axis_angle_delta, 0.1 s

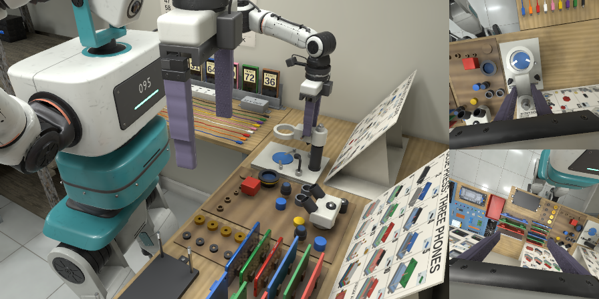R 384 -217 1256, 0 0 -100, 0 100 0, 128. L 477 361 958, 0 0 -100, 20 98 0, 38. Base. Camera 551 -603 1503, -29 78 -55, 94 33 -2

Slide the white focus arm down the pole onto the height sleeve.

right position: 0.0 0.0 0.0
left position: 0.0 -0.1 -0.7; rotation: -0.61 0.74 -0.28 0.2; gripper: 2.4
base: 0.0 0.0 0.0
